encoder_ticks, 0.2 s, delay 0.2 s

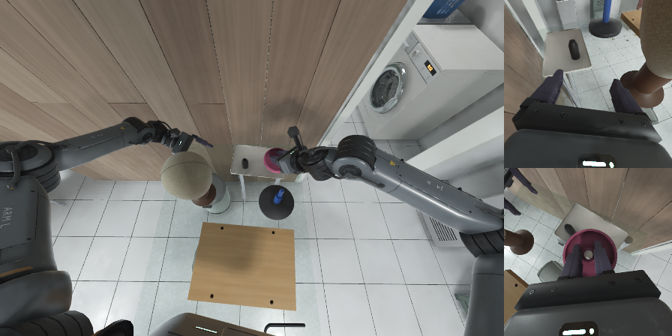R joints 80 37 -86 110 -51 -22 -76, 535 -17 179, 43 48 -76, 75 -67 0, 25. L joints 85 52 -124 68 -16 67 -151, 532 282 88, -8 -88 -46, -96 20 -21, 88. Torso joints 742. Base. Head 12 64. Camera 220 12 714, 43 9 -90, 20 -98 0
2964,2474,1066,3305,1463,1799,1183,25,3014,2638,642,2827,1862,2811,324,88,742,0,0,2048,2180,2779

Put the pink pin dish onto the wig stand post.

2995,2566,1098,3491,1401,1824,1253,20,2808,2804,811,2875,1962,2874,396,88,742,0,0,2048,2180,2779
